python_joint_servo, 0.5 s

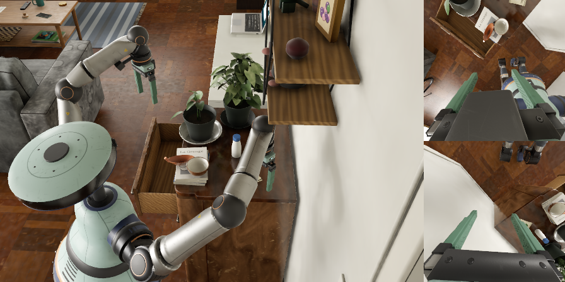R joints 139 28 -126 68 -48 99 -151, 484 -231 1152, 0 1 -100, 0 100 1, 80. L joints 164 18 -144 59 -26 115 -160, 382 232 1302, 0 0 -100, 0 -100 0, 80. Torso joints 298. Camera -210 -835 2139, 48 58 -67, 75 -66 -3
right.servo_j([2.431, 0.493, -2.195, 1.182, -0.839, 1.734, -2.627])
right.gripper.move(0.080)
left.servo_j([2.861, 0.312, -2.520, 1.029, -0.459, 2.010, -2.784])
left.gripper.move(0.080)
torso.move(0.298)

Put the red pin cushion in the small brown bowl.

right.servo_j([2.461, 0.800, -2.091, 1.359, -0.701, 1.517, -2.547])
left.servo_j([2.862, 0.313, -2.521, 1.032, -0.459, 2.008, -2.783])
